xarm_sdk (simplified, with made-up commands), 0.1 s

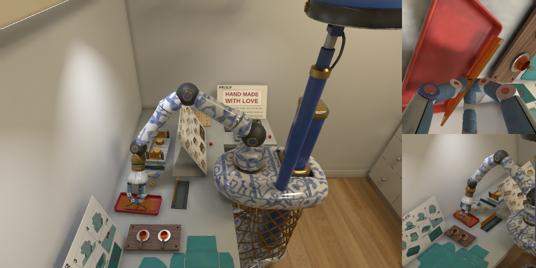R 581 152 63, 4 50 -87, 8 86 50, 0, tips 0 -10 147, 6 4 145, -5 4 146. Base. Camera 308 827 993, -1 -78 -62, -100 1 1
arm.set_servo_cartesian([581.2, 152.1, 63.3, 150.1, -0.2, 174.8])
arm.set_gripper_position(1)
arm.move_thumb(0.0, -10.2, 146.6)
arm.move_index(5.8, 4.4, 144.9)
arm.move_middle(-5.3, 4.3, 145.9)
base.move(0.0, 0.0, 0.0)

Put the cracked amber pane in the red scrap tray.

arm.set_servo_cartesian([581.3, 151.6, 49.7, 150.1, 0.0, 174.7])
arm.set_gripper_position(36)
arm.move_thumb(0.0, 5.8, 137.6)
arm.move_index(-11.0, -6.3, 133.0)
arm.move_middle(12.6, -7.4, 132.1)
base.move(0.0, -0.1, 0.0)
